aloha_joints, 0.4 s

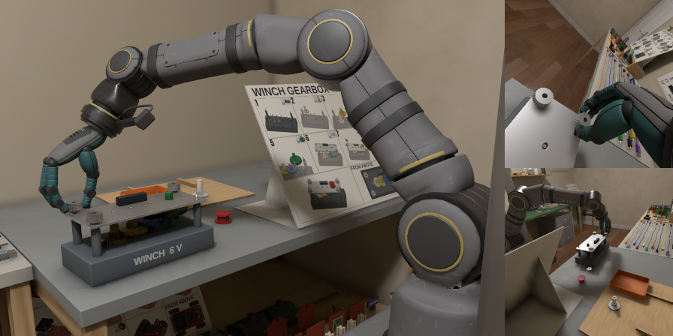R joints -2 31 29 73 17 58 -62, 505 272 102, 0 -1 -100, 19 98 -1, 18, tips 11 23 104, 20 54 105, 6 54 105. Torso joints 387. Base. Camera -160 508 290, 73 -65 -20, -67 -75 -1
[-0.030, 0.549, 0.499, 1.268, 0.305, 1.013, -1.076, 0.23, 0.011, 0.023, 0.104, 0.020, 0.054, 0.105, 0.006, 0.054, 0.105, 0.387, 0.000, 0.000, 0.000]

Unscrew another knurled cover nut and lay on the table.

[-0.496, 0.293, 0.075, 1.575, -0.214, 0.657, 0.310, 0.32, 0.011, 0.020, 0.104, 0.020, 0.058, 0.105, 0.006, 0.058, 0.105, 0.387, 0.000, 0.000, 0.000]
